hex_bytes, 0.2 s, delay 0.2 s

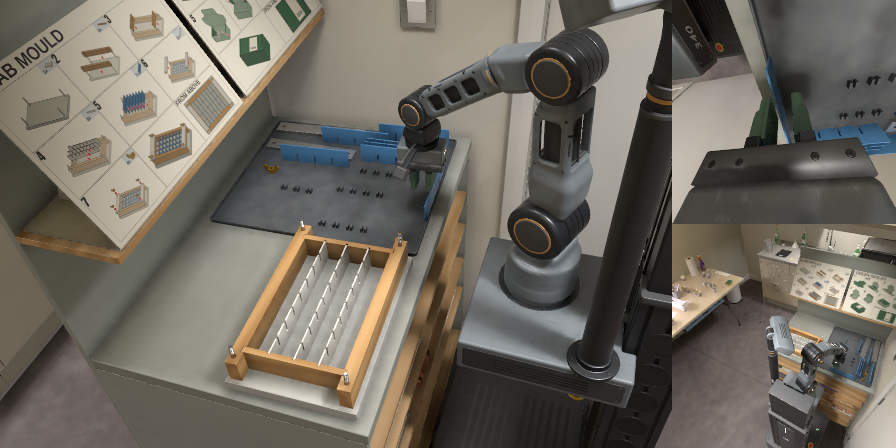R 97 877 1091, -1 100 -1, -94 0 33, 20. Base. Camera 968, -7 67 74, 99 10 0

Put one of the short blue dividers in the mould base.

7DA7F1816800800800C85800800800
